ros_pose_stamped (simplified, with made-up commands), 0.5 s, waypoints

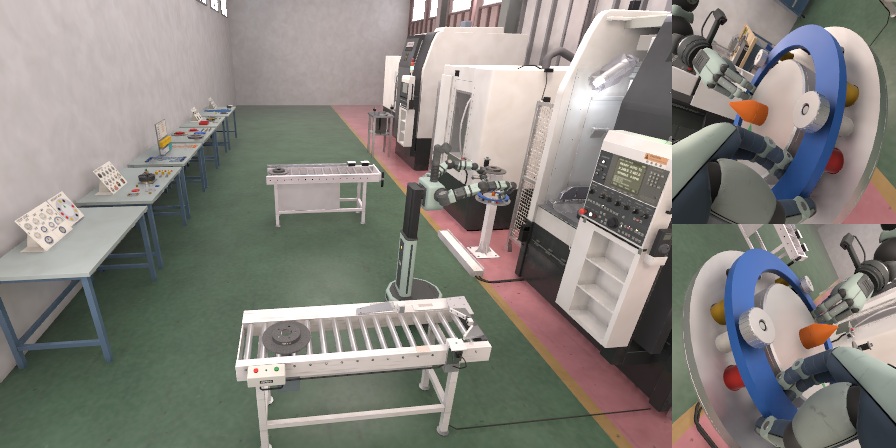R 651 -87 1168, 16 9 -98, -8 99 8, 19, tips 13 26 104, 21 56 106, 5 58 105, -8 36 47. L 629 145 1167, 17 -6 -98, -10 99 -7, 20, tips 13 -22 104, 19 -53 105, 7 -55 105, -8 -36 47. Base. Camera -1172 -2937 2307, 13 90 -41, 99 -14 1
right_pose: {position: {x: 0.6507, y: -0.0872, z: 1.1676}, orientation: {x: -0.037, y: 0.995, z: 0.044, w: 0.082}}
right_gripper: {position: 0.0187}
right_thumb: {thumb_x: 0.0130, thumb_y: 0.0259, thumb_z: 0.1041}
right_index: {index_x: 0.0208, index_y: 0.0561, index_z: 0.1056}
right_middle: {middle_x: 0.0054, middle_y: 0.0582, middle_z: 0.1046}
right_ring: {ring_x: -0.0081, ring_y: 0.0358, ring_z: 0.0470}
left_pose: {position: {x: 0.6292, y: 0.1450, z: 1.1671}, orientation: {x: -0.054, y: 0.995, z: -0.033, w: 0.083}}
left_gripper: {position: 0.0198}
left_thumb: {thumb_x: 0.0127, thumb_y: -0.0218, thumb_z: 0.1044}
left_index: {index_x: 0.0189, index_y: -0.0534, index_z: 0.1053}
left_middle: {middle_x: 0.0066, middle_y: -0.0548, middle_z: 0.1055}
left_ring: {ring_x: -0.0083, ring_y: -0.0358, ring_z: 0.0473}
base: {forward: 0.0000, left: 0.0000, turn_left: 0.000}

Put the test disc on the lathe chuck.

right_pose: {position: {x: 0.6479, y: -0.0872, z: 1.1732}, orientation: {x: -0.037, y: 0.995, z: 0.043, w: 0.082}}
right_gripper: {position: 0.0031}
right_thumb: {thumb_x: 0.0149, thumb_y: 0.0548, thumb_z: 0.0901}
right_index: {index_x: 0.0188, index_y: 0.0433, index_z: 0.1015}
right_middle: {middle_x: 0.0047, middle_y: 0.0459, middle_z: 0.1005}
right_ring: {ring_x: -0.0081, ring_y: 0.0358, ring_z: 0.0469}
left_pose: {position: {x: 0.6266, y: 0.1447, z: 1.1728}, orientation: {x: -0.054, y: 0.994, z: -0.032, w: 0.084}}
left_gripper: {position: 0.0044}
left_thumb: {thumb_x: 0.0145, thumb_y: -0.0473, thumb_z: 0.0945}
left_index: {index_x: 0.0178, index_y: -0.0443, index_z: 0.1023}
left_middle: {middle_x: 0.0047, middle_y: -0.0433, middle_z: 0.1007}
left_ring: {ring_x: -0.0082, ring_y: -0.0354, ring_z: 0.0476}
base: {forward: 0.0181, left: 0.0021, turn_left: -0.001}
